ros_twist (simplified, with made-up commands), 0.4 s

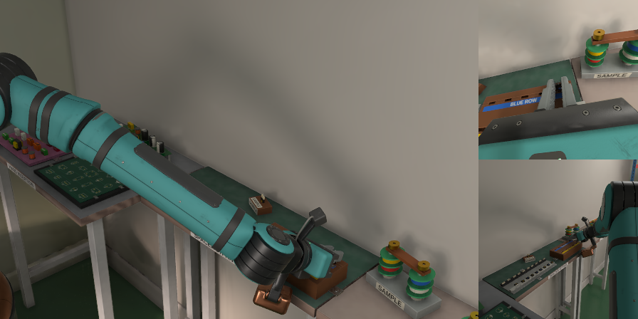R 1071 -57 60, 60 67 -45, 75 -67 1, 14. Base. Camera 959 -1019 764, -7 88 -46, 100 8 1

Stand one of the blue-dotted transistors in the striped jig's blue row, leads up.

twist: {linear: {x: 0.001, y: 0.000, z: -0.007}, angular: {x: 0.00, y: 0.00, z: 0.00}}
gripper: {position: 0.010}
cmd_vel: {linear: {x: 0.000, y: 0.000}, angular: {z: 0.000}}
